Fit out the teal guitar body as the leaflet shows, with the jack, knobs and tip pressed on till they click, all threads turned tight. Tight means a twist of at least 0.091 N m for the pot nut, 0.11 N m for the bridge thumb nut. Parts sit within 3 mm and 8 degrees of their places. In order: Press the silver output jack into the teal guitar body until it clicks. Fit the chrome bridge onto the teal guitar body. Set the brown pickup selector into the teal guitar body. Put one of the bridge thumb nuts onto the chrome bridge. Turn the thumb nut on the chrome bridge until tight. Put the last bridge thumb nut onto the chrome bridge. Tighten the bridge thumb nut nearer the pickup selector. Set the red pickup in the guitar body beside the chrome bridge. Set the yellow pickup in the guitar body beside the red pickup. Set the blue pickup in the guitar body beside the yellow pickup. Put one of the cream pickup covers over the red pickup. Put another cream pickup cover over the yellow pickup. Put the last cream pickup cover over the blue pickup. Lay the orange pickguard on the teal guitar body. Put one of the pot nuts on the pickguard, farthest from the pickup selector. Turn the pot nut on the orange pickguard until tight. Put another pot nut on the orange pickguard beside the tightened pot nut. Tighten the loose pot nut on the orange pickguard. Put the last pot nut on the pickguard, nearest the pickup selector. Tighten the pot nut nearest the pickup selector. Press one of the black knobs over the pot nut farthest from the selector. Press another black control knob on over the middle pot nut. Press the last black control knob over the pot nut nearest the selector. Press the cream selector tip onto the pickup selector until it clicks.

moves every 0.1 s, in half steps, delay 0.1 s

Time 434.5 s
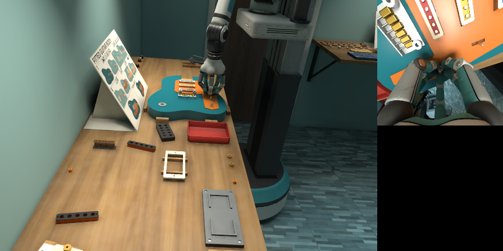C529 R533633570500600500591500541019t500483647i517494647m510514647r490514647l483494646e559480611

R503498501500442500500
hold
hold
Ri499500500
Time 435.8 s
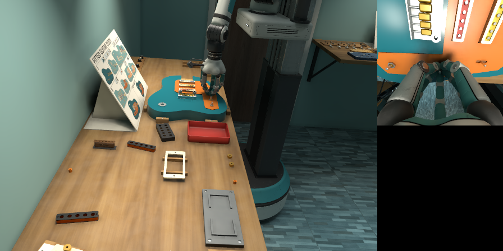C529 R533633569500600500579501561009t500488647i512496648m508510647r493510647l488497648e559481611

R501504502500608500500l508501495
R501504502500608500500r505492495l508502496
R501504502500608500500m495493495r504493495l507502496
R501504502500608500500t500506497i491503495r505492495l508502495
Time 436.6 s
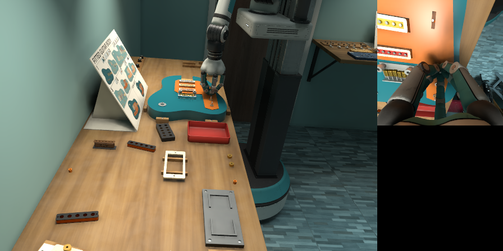C529 R533633570499600500556500417002t500492646i508497646m506507646r496508646l491498646e559481611

R501504502500608500500
R501504502498608501500
R501504502498608501500
R501504502498606501500
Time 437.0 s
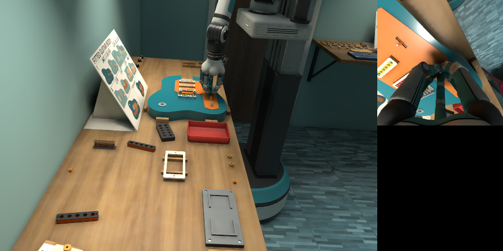C529 R533633570500600500490500400002t500492646i508497646m506507646r496508646l491498646e559481611

R501504502500606500500
R501504502500608500500
R499504503498608501500
R499504503498608501500
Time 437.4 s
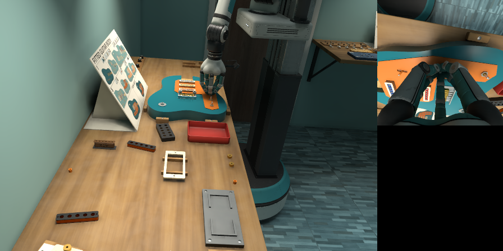C529 R533633570500600500423500436002t500492646i508497646m506507646r496508646l491498646e559481611

R499504503500608500500
R501504502500608500500
R501504502500608500500
R499504503498608501500
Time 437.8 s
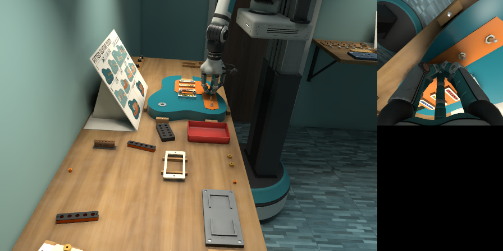C529 R533633569500600500400500508002t500492646i508496646m506507646r496508646l491498646e559481611

R499504503498608501500
R499504503500606500500
R499504503500606500500
R499504503500608500500
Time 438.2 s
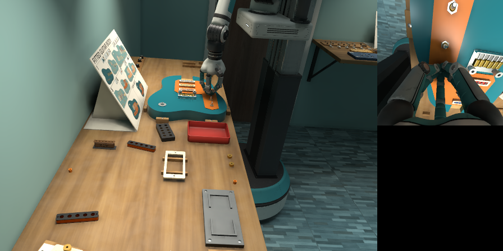C529 R533633569500600500442500582002t500492646i508496646m507506646r496508646l491498646e559481611

R499504503500608500500
R499504503500608500500
R499504503500598500500
R499504503500560500500
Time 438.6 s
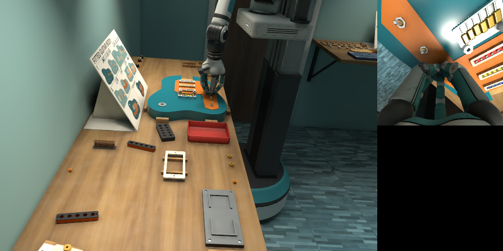C529 R533633569500600500507500600002t500492646i508497646m507506646r495508646l491498646e559481611

R499504503500522500500
hold
hold
R501498502
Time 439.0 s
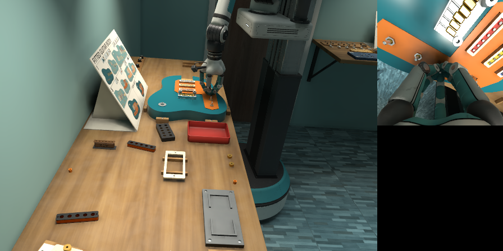C529 R533633569500600500533500594002t500492646i508496646m507506646r495508646l491498646e559481611

R502494504498494501500t500503498i494503496m495496496r503494496l506501496
R500494504498458501500t500496500i503500499m500503499r498501499l498498499
R499496503501418502500t500492500i508498500m503508500r495506500l493497500
R501496502501398502500t500492501i509498501m504508502r495507501l492497501
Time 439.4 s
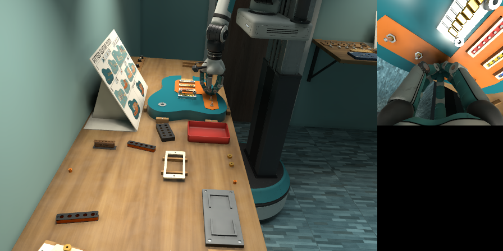C529 R533633570500600500513500599005t500489646i509496646m506507645r494508646l489497645e559480611

R503498501500394500500t500494501i507498501m504506502
R501498502500394500500t500498501r498502501l497499501
R501498502500394500500i501500500
R502498504500394500500l501500500
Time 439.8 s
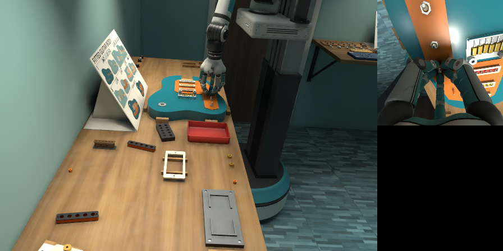C529 R533633569499600500448500585020t500482647i517494646m510514647r490514647l483495646e559480611

R502498504500394500500
R501498502500394500500
R501498502500394500500
R501500502500394500500
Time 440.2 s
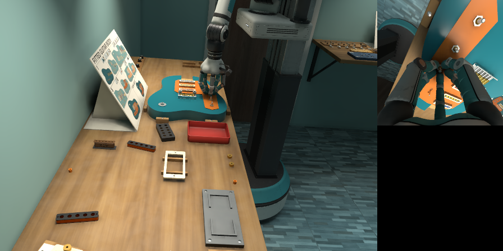C529 R533633569500600500401500514020t500482647i517495646m510515647r490514647l484495646e559480611

R501500502500394500500
R501498502500394500500
R501498502501394502500
R503498501501394502500
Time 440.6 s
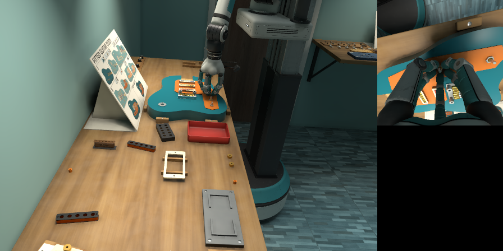C529 R533633569500600500420500440020t500482647i517495646m510515647r490514647l484495646e559480611

R504498503500394500500
R502498504500394500500
R501498502500396500500
R501498502500394500500
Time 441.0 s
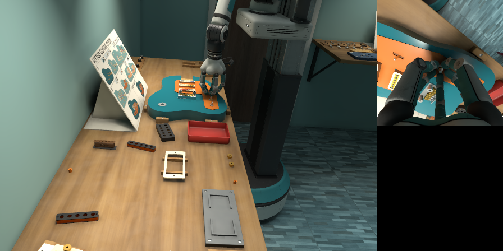C529 R533633570500600500485500401020t500482647i517495646m510515647r490514647l484495646e559480611

R501498502501394502500
R502498504501394502500
R503498501500394500500
R501498502500394500500
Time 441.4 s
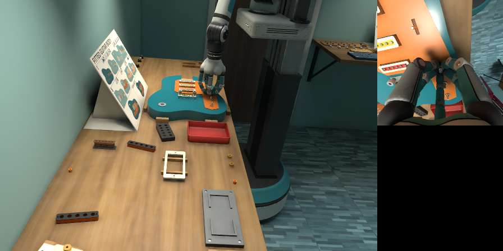C529 R533633570500600500559500419020t500482647i517495646m510515647r490514647l484495646e559480611

R501498502500394500500
R502498504500394500500
R502498504501394502500
R501498502501394502500
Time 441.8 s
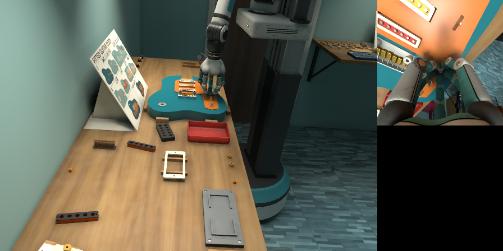C529 R533633570500600500599500484020t500482647i517495646m510515647r490514647l484495646e559480611

R503498501500394500500
R503500501500394500500
R502500504500404500500
R501498502500442500500
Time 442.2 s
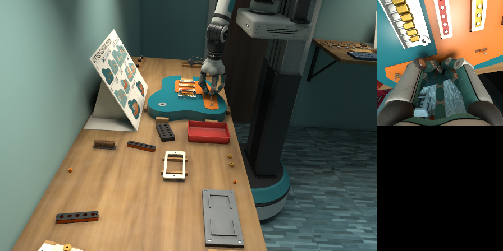C529 R533633569500600500587500550020t500482647i517495646m510515647r490514647l484495646e559480611

R501496502500480500500
hold
hold
R502500504t500503500i498500500m499498500r502498500l502501500
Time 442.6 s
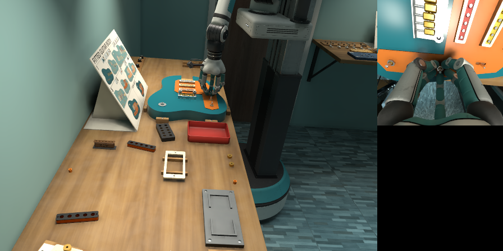C529 R533633569500600500571500570020t500482647i517495646m510515647r490514647l484495646e559480611

Rt500506500i496501500m497495500r503496500l504501500
R502502504t500506500i495501500r503495500l505501500
Rt500506500i495502500m496495500r503495500l505501500
R501500502i495502500m496495500l505502500
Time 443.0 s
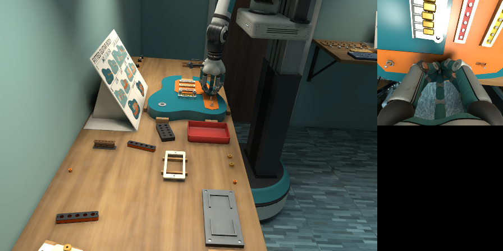C529 R533633570500600500571500570010t500488647i513495647m508511647r492511647l487496647e559481611

R501502502500506500500t500501499i495502499m496495499r500500499l506502499
R501504502500544500500i494502499m499499499l502501499
R501504502500584500500i493502501
R501504502498602501500t500502499i494502500m497497498r501498499l503501498
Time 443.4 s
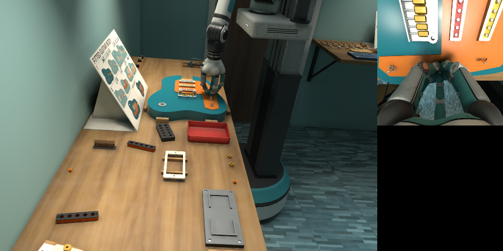C529 R533633569500600500589500546010t500488647i510496648m507510648r492511647l488497647e559481611

R504504503498606501500t500506497i494503495m494492496r504494497l508502496
R505506504499608498500t500508496i492504492m492490494r506491495l511503494
R503506501499608498500m493492495r505493496l510503495
R501504502500608500500m493492495r505493496l510503495
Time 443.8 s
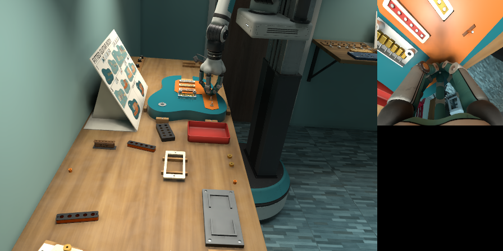C529 R533633570500600500598500480005t500489647i509496647m506507647r494509646l490497646e559480611

R501504502500608500500t500507496i490504494m493491494r505493495l511503494
R501504502500608500500t500507496m491491493r505491494l512504493
R499506503500608500500t500508495i490505493m490490491r505491493l513504492
R500506504500608500500i489505493m489491491
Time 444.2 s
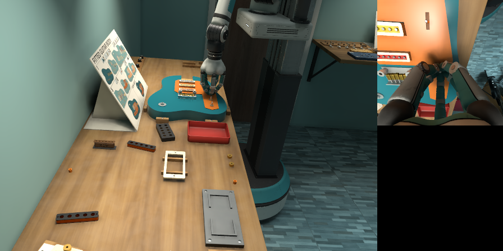C529 R533633569500600500556500417003t500491646i508496646m507506647r495508646l491498646e559481611

R500504504500608500500m490490492
R502504504500608500500
R501504502500606500500
R501504502500606500500
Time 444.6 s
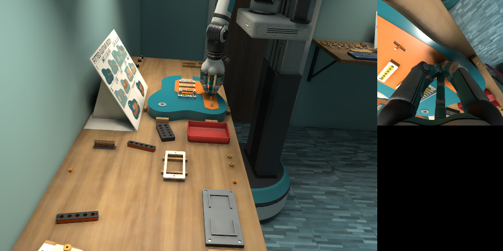C529 R533633569500600500472500404003t500491646i508496646m507506647r496508645l491498646e559481611

R502504504500608500500
R502504504500608500500
R502504504500608500500
R501504502500608500500
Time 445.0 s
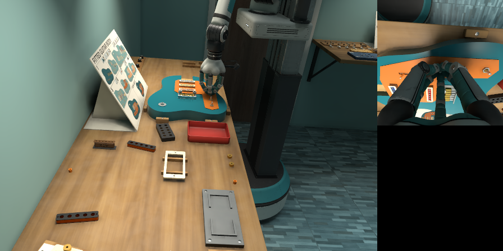C529 R533633569500600500418500443003t500491646i508495646m508506647r496508645l491498646e559480611

R501504502500608500500
R501504502500608500500
R501504502500608500500
R499504503500608500500
